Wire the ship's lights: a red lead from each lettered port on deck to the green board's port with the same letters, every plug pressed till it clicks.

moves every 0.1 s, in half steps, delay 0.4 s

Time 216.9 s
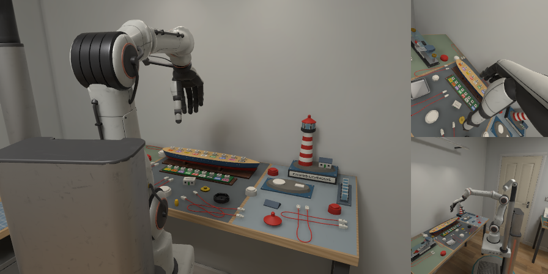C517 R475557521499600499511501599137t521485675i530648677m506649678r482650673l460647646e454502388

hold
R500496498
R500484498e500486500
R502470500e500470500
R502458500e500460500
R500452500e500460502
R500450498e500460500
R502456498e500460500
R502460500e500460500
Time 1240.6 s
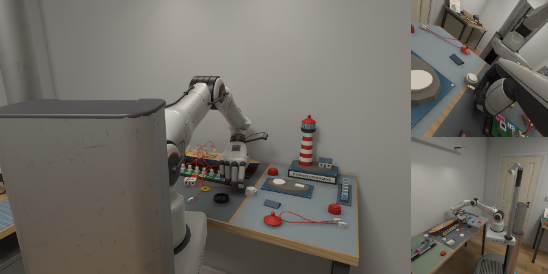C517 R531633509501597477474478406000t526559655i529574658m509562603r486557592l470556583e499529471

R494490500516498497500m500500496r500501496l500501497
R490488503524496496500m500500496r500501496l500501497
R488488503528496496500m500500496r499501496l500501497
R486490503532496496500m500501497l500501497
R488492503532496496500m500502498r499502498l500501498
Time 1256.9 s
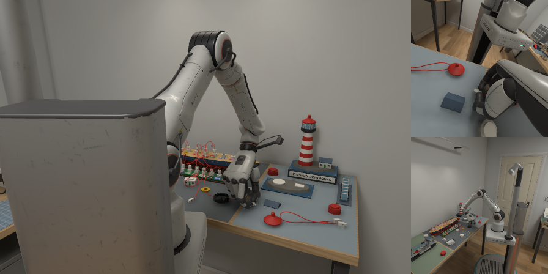C517 R536631477518597486437501423000t525552654i526580656m509563590r486559581l469559573e502498450

Rm500499501r500500501
R498492506502500498500m500499502l501499501
R499480516504498496500t500502499
R501470534508492495500r500500501l500500501
R504468554510484493500
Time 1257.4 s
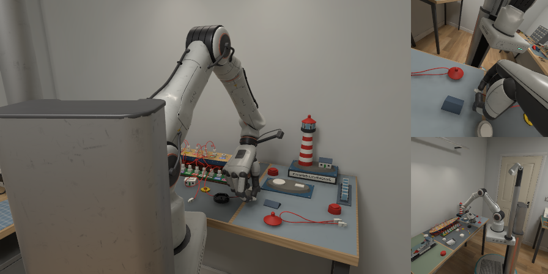C517 R536626477518597486437501423000t524551654i526581656m509563592r486560582l469558575e501496448

R506472574509478491500
R505476588509472491500t501503499
R502478598509466489500
R498480598507464487500
R490486601505460488500t501504499i501497499m500501499r499500499l501500499
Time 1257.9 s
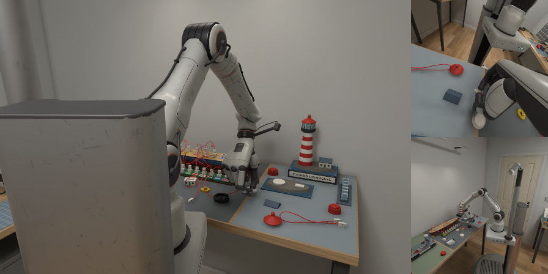C517 R537621485522597492442507419000t524551654i526581656m509562594r486559584l469558576e498494448

R482492600501456488500t501504498m500501497r499501497l500501498
R467498589495450488500t501505498i501496498m500501497
R447508568489446487500i501495498m500501497r500501497l500501498
R439518547485450489500r500501498
R442528525483458491500t501505498i501494498r500501498
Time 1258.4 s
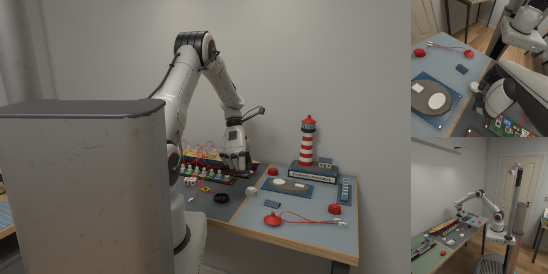C517 R538616512531595507471516406000t525552654i526581656m509563594r486559584l469558576e491500457

R457530511487472493500t501506498m500500499l501500499
R470532504492484497500
R486524501
R496512498500498500500t501504498i500496498
Rt500503499i500497498m500500501r500500501l500500501
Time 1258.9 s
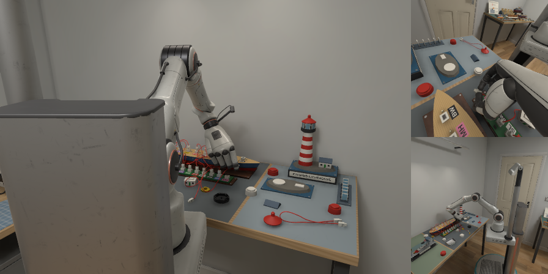C517 R525619530535593511517505402000t525552654i527580657m509564590r486561580l469559573e479508466

Rm500499503r500499502l501499502
R500498498500500502500m500499504r500499503l501499503
Rr500499503l501499503
hold
Rm500500502
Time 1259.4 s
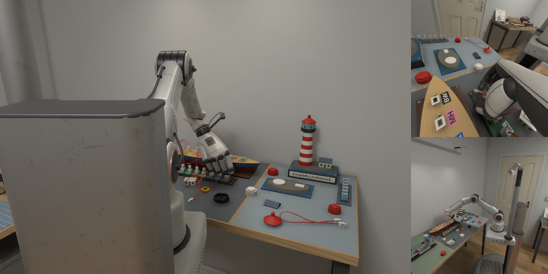C517 R521625530536593509524500403000t525552655i526580657m510564589r486561580l469559572e476511469

hold
R502498498
hold
R502498498
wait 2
R502506498500500502500
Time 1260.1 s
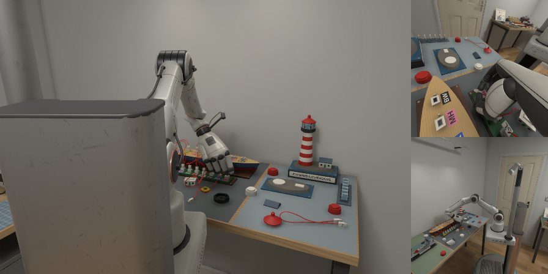C517 R521625530535593509524501403000t524552655i526580657m510563595r486559584l469558576e476511469

R502514498498498504500
R502516498
R502512498
R500508498
R500508498
R500510496
R500512496500500498500t500504499i501495499m500500499r500500499l501500499
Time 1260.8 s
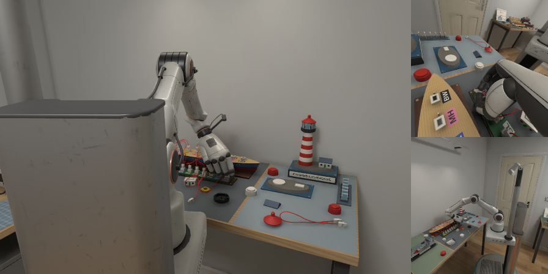C517 R521627530533594509525500403000t524552655i526580657m510563595r486559584l469558576e476512469

R498510496503500490500t500505499i501495499m500500497r500501498l500501498
R498508496506500479500t500505498i501494498m500501496r500501497l500501498
R496506498508500475500t500506498m500501496r499501497l500501498
R496506498506500473500r499501498
R498506496506500473500
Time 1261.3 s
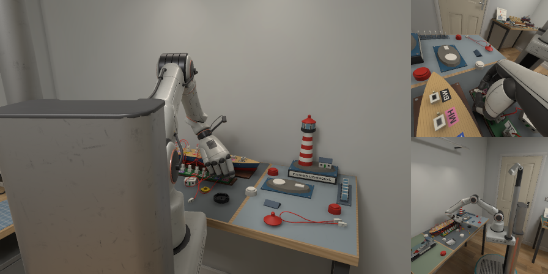C517 R522629530534594509525500403000t525552654i526580656m510563595r486559584l469558576e476513470

R498506496506500473500r500501499l500500499
R498504496505500484500
hold
hold
Rt500509497i501491496l501500501
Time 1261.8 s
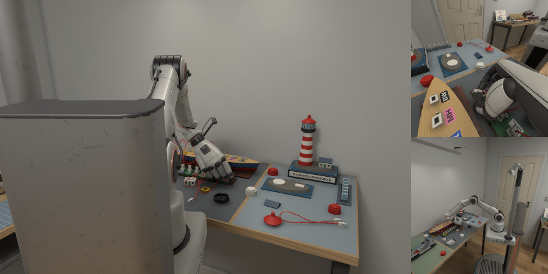C517 R522629531554583515525501403000t525552654i526580656m510564590r485561580l469559573e471514471

Rt502516492i503484491m500499502r500499502l501499502
Rt503525487i505477486
Rt503526486i504476485m499500500r499500500l501500500
R502500498i504476485r500501498
Rm500501498
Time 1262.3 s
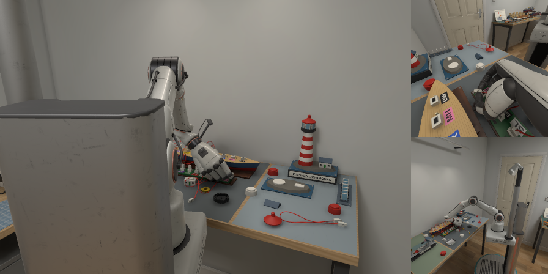C517 R522629531559579516526501403000t525552654i526580656m510564590r486561580l468559572e470515472

R500498496l500501499
R500492496
R500482498t503523487i504478486
R502472498t503519490i503481489m500501498r499501498l500500499
R502462498502500500500t502515493i502485492m500501497r499501497l500501498
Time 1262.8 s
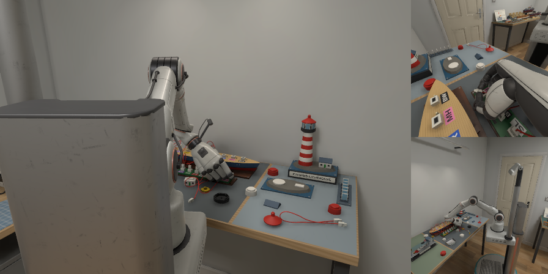C517 R522629531559579516526501403000t525553654i527579656m509564590r486561580l469559573e470515472

R500454500504496502500t502511495i501489494
R500446506501480508500t502514494i502486493m500499500r500501500l501500500
R503440510493464515500t503517492i503484491m500499502r500500501
R505442510487452519500t503519490i504481489l501499501
R505450512486444521500t504522488i505479487l501499501
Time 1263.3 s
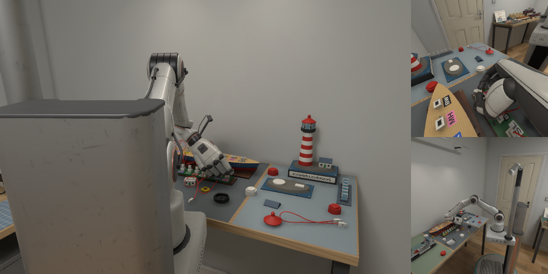C517 R522623531559579517526501403000t524553654i526580656m509565587r485562578l468560571e469511469

R505460512485440519500t504524487i505477486
R505464514485438517500t504525486i505476485
R505466514487436515500
R505470514487436511500
R505474514488436507500
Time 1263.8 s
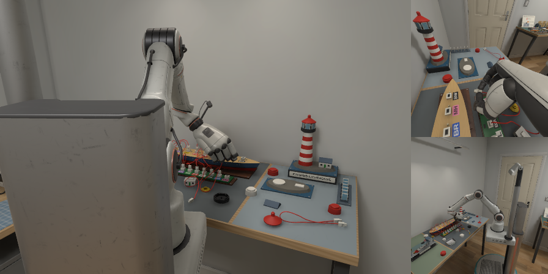C517 R522610534538588529558502419000t524553654i526580656m509564588r485562579l468560571e470494456

R503476516490436503500
R503476516490436501500
R503478518490434497500
R503482518491436493500
R499484516493436490500
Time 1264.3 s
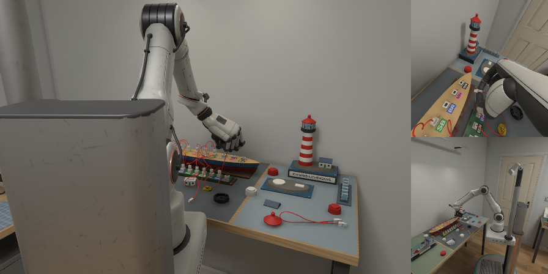C517 R522602539507595530594504467000t523553654i526579656m509564588r485562579l468559572e473482441

R499484518495436488500
R499486518497436486500
R499488518499438482500
R499488516500438480500
R495490516500438478500
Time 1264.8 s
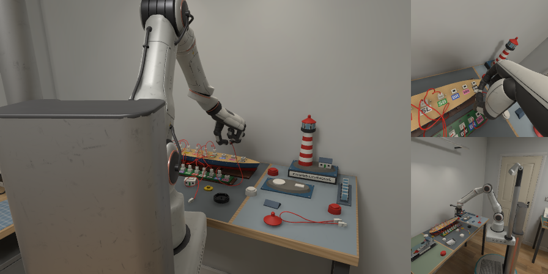C517 R521597544494598520596500529000t523553654i526579656m509564588r485562579l468559572e476478432

R497492516500444478500
R499494510503462484500
R500496504503480492500
R498498502502490496500
R500498502502492498500t505523487i504478486
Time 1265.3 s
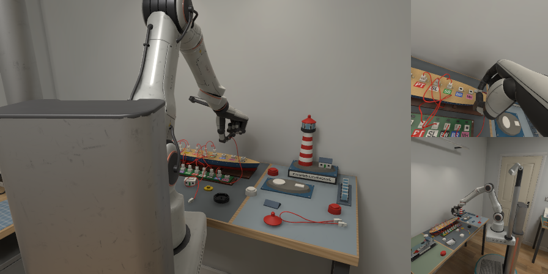C517 R521594549501599514561488579000t523553654i526579656m509564588r485562579l468559572e479476429

R500498502502492498500t505521489i504480488
R500498500502492496500t504517492i503484491m500501498r500501499l500501499
R500496500502490496500t502513494i502488494r500501498
R500496500502490496500t502512495i501489494m500500499r500500499
R500498502502490496500m500499501l501500501
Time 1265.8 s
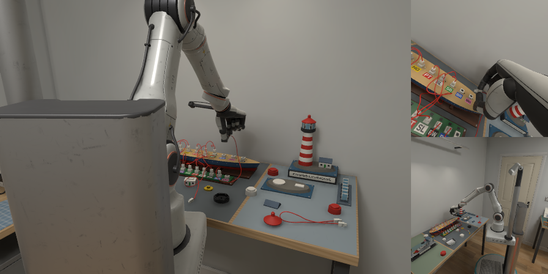C517 R521594551508598516540482590000t524553654i527579656m509564588r485562579l468559572e480476429

R498500500500492496500
R498500498500492496500
R498496500502490494500m500500501r500500501l501499501
R498496506505476486500
R495498510508456473500i502488493
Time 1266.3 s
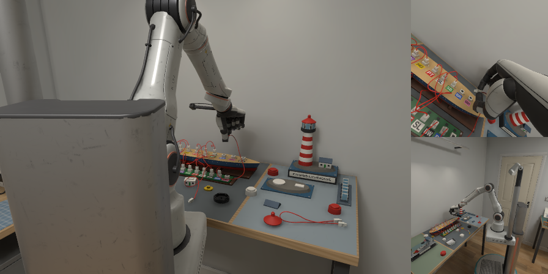C517 R521594552510598518531480593000t524553654i526580657m509564587r486562578l468560571e480477429

R495502512509446465500t503515493i502485492
R495502512511446465500t503518491i503483490
R495504512513446465500t504520490i504481489
R495508512515446465500t504523488i504478487
R495512510517448463500t504525486i505476485
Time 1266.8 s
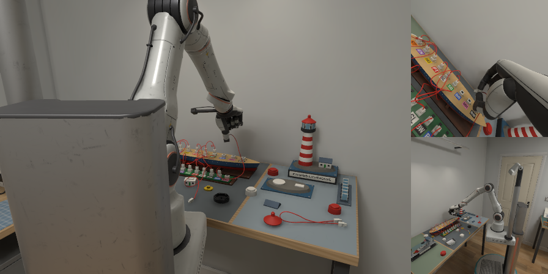C517 R521594554518596522508476597000t524553654i526580657m509564588r486562579l468559572e482477429

R493514511521448462500
R495520512523450462500t505525486
R497528512523454462500
R497538514523458466500
R497546514520464472500
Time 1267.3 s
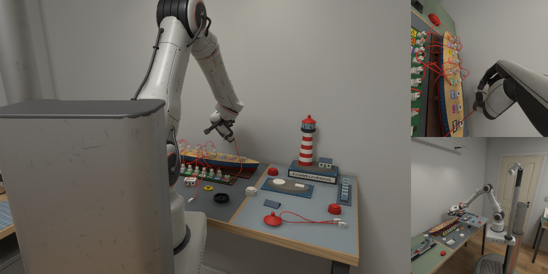C517 R520595559533582547450473582000t524553654i527579656m509564588r486562579l468559572e486480433

R499548510513476483500
R498544504504490496500
R498526500t503523488i504478487
R498510498t503520489i504480488
Rt503516492i503484491m500500499r499500499l500501499
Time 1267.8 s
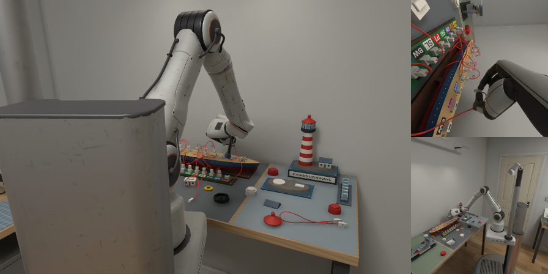C517 R519602565532558575414483549000t524553654i526579656m509564588r486562579l468559572e496489443

R500498498t502512495i502488494
Rl501500500
Rm500500501
R500504498502500500500
R498510498506502502500
